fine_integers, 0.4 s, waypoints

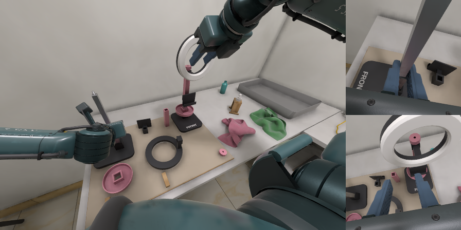R 410 -257 372, 71 1 -70, 1 -100 0, 39. L 482 62 148, 84 1 -55, 1 -100 0, 13. Base. Head -24 40. Camera 105 -34 467, 70 -31 -64, -40 -92 0
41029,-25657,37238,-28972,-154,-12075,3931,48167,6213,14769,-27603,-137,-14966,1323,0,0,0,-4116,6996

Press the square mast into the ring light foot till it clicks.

41263,-25673,37213,-28987,-154,-12039,3931,48061,6189,15119,-28114,202,-14125,0,-94,10,-5,-4111,6995
